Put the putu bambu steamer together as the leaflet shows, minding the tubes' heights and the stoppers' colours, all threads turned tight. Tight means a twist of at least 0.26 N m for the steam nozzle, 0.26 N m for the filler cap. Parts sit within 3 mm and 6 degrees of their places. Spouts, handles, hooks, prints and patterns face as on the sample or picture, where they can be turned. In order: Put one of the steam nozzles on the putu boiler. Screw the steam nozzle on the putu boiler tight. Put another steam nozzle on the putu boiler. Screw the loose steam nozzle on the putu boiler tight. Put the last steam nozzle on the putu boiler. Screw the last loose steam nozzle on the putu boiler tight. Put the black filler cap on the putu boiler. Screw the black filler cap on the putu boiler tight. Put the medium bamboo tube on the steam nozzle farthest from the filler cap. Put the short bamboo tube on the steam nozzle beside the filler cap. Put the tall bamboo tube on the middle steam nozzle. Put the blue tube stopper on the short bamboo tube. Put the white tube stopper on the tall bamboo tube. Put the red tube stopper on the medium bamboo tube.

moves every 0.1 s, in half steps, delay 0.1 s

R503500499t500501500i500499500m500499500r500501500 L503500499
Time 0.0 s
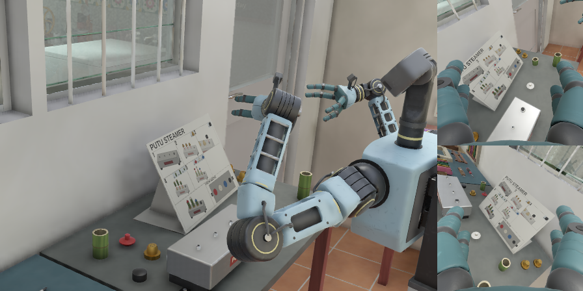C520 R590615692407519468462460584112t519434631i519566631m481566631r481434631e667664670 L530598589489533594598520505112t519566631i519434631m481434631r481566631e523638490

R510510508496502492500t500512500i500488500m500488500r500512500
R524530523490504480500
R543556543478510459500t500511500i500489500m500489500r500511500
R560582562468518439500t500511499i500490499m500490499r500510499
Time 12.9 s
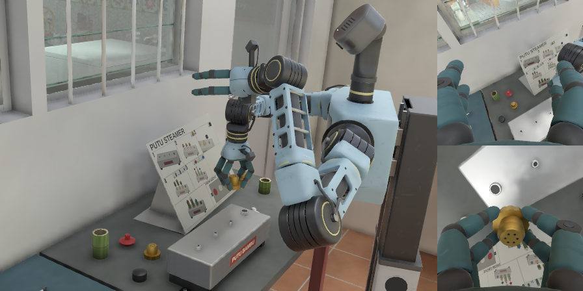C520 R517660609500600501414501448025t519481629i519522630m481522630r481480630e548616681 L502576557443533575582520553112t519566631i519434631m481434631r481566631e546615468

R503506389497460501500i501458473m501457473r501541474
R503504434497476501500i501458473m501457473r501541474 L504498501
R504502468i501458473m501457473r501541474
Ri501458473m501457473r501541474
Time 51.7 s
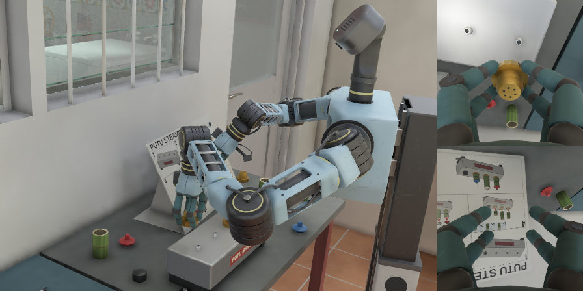C520 R496658633443582500475482405046t519469631i519531631m481531631r481469631e568628697 L488665561499600500471500404025t520520629i519479630m481478630r481521630e521627493

L535484471499466497500i501542474m501542474r501459474
hold
hold
Li501542474m501543474r501459474
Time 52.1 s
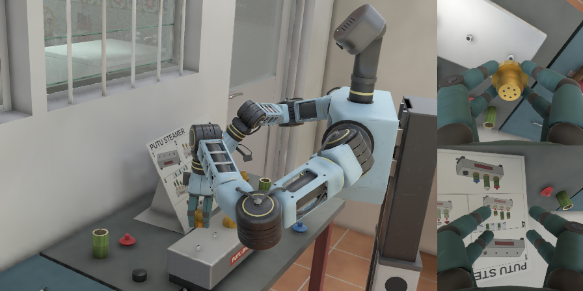C520 R496658633443582500475482405046t519469631i519531631m481531631r481469631e568628697 L494662555499600500493500400025t519520629i519479630m481478631r481520630e525626488

Li501542474m501543474r501459474
Li501542474m501543474r501459474
Li501542474m501543474r501459474
Li501542474m501543474r501459474
Li501542474m501543474r501459474
L504498501i501542474m501543474r501459474
Li501542474m501543474r501459474
Li501542473m501543473r501459474
Li501542473m501543473r501459474
Li501542474m501543474r501459474
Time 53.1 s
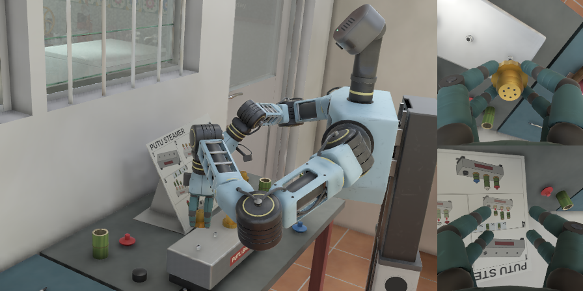C520 R496658633443582500475482405046t519469631i519531631m481531631r481469631e568628697 L495662555500600500494500400025t519520629i519479630m481478631r481521630e525626488

Li501542474m501543474r501459474
L502500501i501542473m502543473r502459474
L502518501i502542473m502543473r502459474
L500540500i502542473m502543473r502459474
L501560498i502542473m502543473r502459474
L499570497i502542473m502543473r502459474
L501564498502500501500i502542473m502543473r502459474
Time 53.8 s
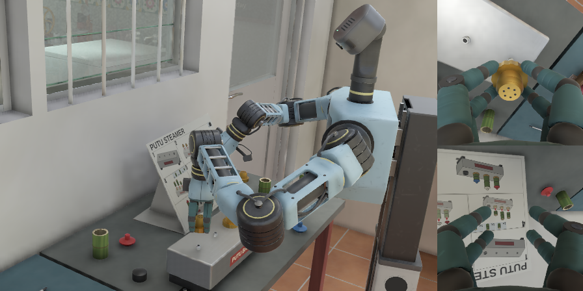C520 R496658633443582500475482405046t519469631i519531631m481531631r481469631e568628697 L495667555500600500494500400025t519521629i519479630m481478630r481521630e526627487

L502552501i502542473m502543473r502459474
L502536501i502542473m502543473r502459474
L502526501i502542473m502543473r502459473
L502520501i502542473m502543473r502459473
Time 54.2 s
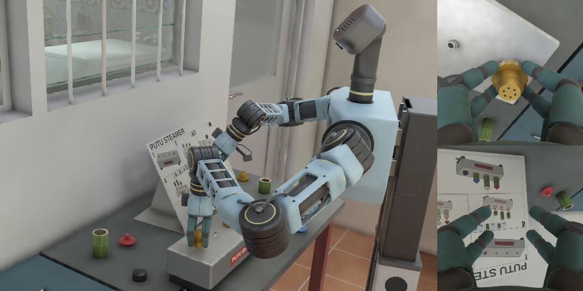C520 R496658633443582500475482405046t519469631i519531631m481531631r481469631e568628697 L494677555500600500494500400025t519521629i519479630m481478630r481521630e528630487

L502514501500502500500i502542473m502543473r502459474
L502508501500518500500i502542473m502543473r502459474
L502504501500542500500i502542473m502542473r502459474
L502504501500580500500i502542473m502543473r502459474
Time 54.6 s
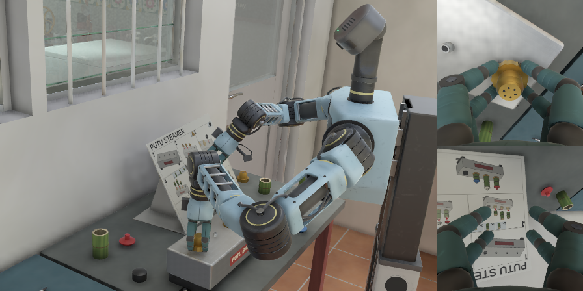C520 R497658633443582500475482405046t519469631i519531631m481531631r481469631e568628697 L494679555500600501492501400025t519521629i519479630m481478630r481520630e528630487

L502504501500614500500i502542473m502542473r502459473
L502504501500636500500i502542473m502542473r502459473
L501504503500646500500i502542473m502542473r502459474
L501504503500650500500i502542473m502542473r502459474
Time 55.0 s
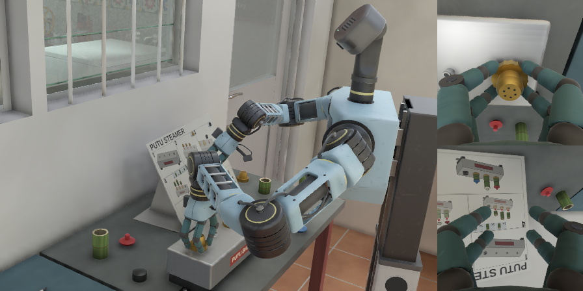C520 R496658633443582500475482405046t519469631i519531631m481531631r481469631e568628696 L494679555500600501443501418025t519521629i519479630m481478630r481520630e528629486

L501504503500650500500i502542473m502542473r502459474
L501504503500650500500i502542473m502542473r502459473
L501504503500650500500i502542473m502542473r502459473
L501504503500652500500i502542473m502542473r502459474
